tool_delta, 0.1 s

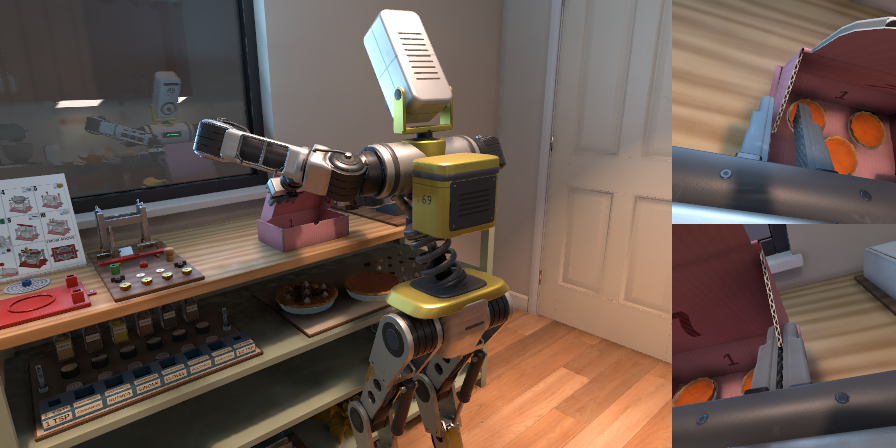R -19 316 1518, -57 12 81, 82 1 58, 2. L -202 298 1375, -48 59 65, 81 0 59, 20. Base. Camera 453, -1 27 96, 100 4 0

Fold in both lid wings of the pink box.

R499500500500500500498 L507502470498487511500 B500500500
